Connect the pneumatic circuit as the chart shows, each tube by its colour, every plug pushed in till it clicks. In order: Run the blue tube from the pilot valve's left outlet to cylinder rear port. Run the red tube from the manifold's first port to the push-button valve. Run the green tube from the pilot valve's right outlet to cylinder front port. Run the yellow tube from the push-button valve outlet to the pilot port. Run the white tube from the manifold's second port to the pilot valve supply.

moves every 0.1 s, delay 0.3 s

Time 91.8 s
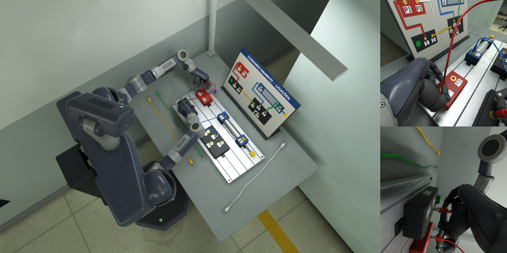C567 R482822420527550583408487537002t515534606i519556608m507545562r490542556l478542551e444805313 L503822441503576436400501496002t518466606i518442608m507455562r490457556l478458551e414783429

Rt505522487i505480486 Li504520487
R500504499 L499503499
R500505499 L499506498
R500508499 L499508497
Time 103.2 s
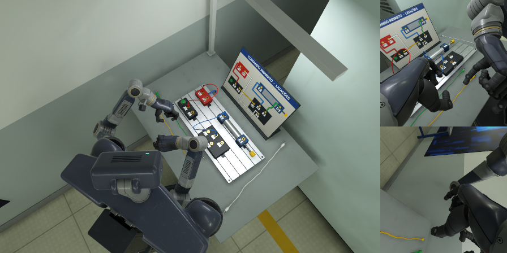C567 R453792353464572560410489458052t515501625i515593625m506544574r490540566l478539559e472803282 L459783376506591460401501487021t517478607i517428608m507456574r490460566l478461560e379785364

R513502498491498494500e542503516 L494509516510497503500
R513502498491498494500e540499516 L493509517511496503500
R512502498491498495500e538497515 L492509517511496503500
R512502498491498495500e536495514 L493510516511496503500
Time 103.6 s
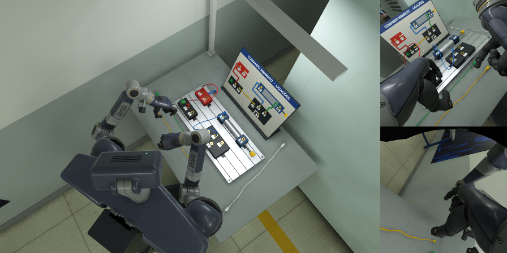C567 R459793353469582547410491457052t515501625i515593625m506544574r490540566l478539559e484804290 L456787384506597475402501482021t516478607i517428608m507456574r490460566l478461560e377786362

R512501498492498494500e534492514 L493510516511497503500
R512501498492498494500e531490513 L494509517510497503500
R512502498491498494500e529489513 L494509517510496503500
R512502498491498494500e528487513 L493510517511496503500
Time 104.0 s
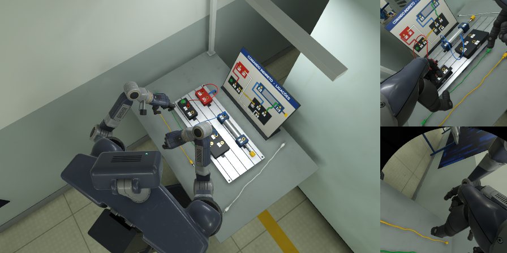C567 R464795352475590534411492456052t515501625i515593625m506544574r490540566l478539559e501803296 L453792393503600491403501476021t517478607i517428608m507456574r490460566l478461560e375787359

R513502498491498494500e526486512 L493510517511496503500
R513502498491498494500e524485511 L493509516510496504500
R512502498491498494500e523484511 L494509516510497504500
R512502498492498494500e522483510 L494510517510497504500
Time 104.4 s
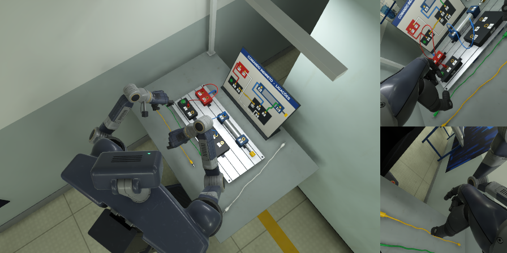C567 R470796351482596521411494454052t515501625i515593625m506544574r490540566l478539559e514798301 L450797402499600506404501471021t516478607i517428608m507456574r490460566l478461560e374788356

R512502498492498494500e520483510 L493510517510496504500
R512502498491498494500e518482510 L494510517510496504500
R512502498491498494500e517481510 L494510517511496505500
R512502499492498494500e516480509 L493510517510496505500
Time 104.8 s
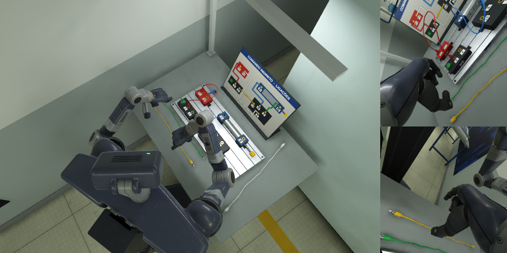C567 R475797350491599507412495452052t515501625i515593625m506544574r490540566l478539559e525791305 L447801411493598521406500466021t516478607i517428608m507456574r490460566l478461560e374790353

R512503499492498494500e515480509 L494510517510497504500
R512503498491498494500e514480509 L494510517510497504500
R512503498491498493500e512479509 L494510517510496505500
R512502498492498493500e510478509 L494510517510496505500
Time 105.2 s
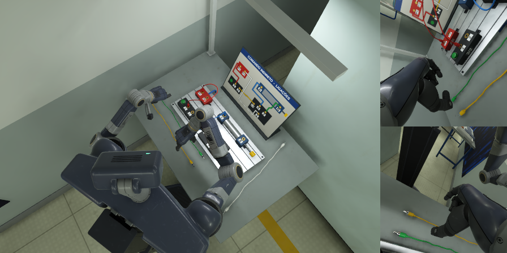C567 R481798349500600494413496450052t515501625i515593625m506544574r490540566l478539559e532783309 L444806419485593534408500460021t516478607i517428608m507456574r490460566l478461560e374792350

R512502498492498494500e509478508 L494510517510496505500
R512504498492498494500e507479509 L493511517510496505500
R512506498492498493500e505479509 L494511517510497505500
R512512498492498493500e501484508 L494511517509497506500
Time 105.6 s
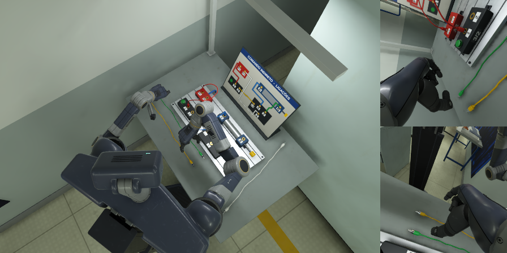C567 R486800348510598480415498448052t515501625i515593625m506544574r490540566l478539559e538774312 L441810428477586546411500455021t517478607i517428608m507456574r490460566l478461560e376795348

R512520498492498493500e498489507 L494510517509496506500
R511528497492498494500e496491507 L494510518509496506500
R511533498492498494500e493491507 L495511517509497506500
R509535498494499495500e491493508 L495515515508497505500
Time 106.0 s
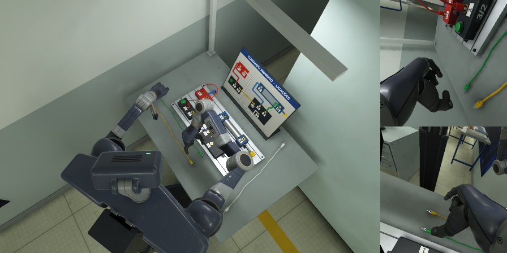C567 R492804347520593468416499445052t515501625i515593625m506544574r490540566l478539559e540766316 L438815437468576556413500450021t516478607i517428608m507456574r490460566l478461560e378797346

R505536498497499497500e490497507 L496519511507497504500
R503533498499499498500e489503505 L498519506
R502528499e489508502 L499518502502500501500
R500520499e492508500 L500514500
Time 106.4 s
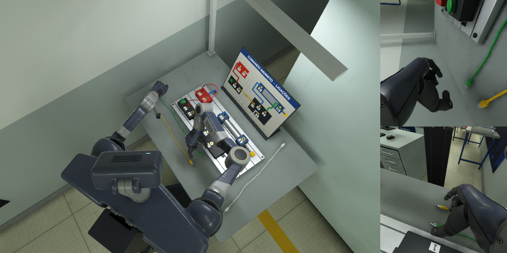C567 R496819346527587459417500444052t515501625i515593625m506544574r490540566l478539559e538763319 L435821445459566563416499446021t516478607i517428608m507456574r490460566l478461560e381799345

R500513498e495505501 L500510499501500500500
R500507498 L500505498
L500501498
hold
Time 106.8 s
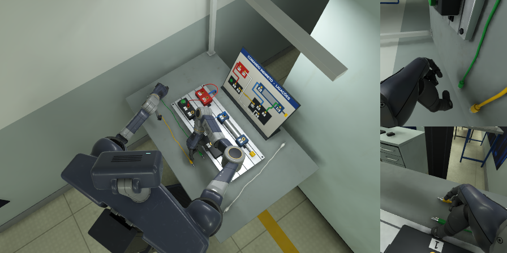C567 R497830346529586458418500443052t515501625i515593625m506544574r490540566l478539559e534765320 L435828447458564565416500445021t516478607i517428608m507456574r490460566l478461560e384802342

Rt499499499
hold
Rt499498499
L500498499
Rt499497500
hold
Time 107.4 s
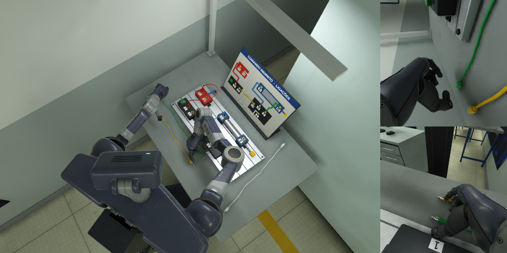C567 R497831346529586459418500443051t515503624i515593625m506544574r490540566l478539559e533766320 L435829446458563565416500445021t517478607i517428608m507456574r490460566l478461560e384802341

Rt499496500
hold
Rt500497499
R498500498499500501500
R493500496498500503500
R488501495498500504500
R487502494498500503500t500500501 L500499499
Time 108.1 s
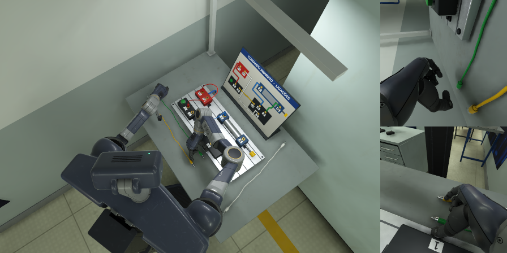C567 R497831346529586459418500443052t515501625i515593625m506544574r490540566l478539559e533766320 L435829447458563565416500445021t516478607i517428608m507456574r490460566l478461560e384802341

R489504495499500502500t500502500
R495507497t500502500
R499509498500500501500t500501500
R500508498
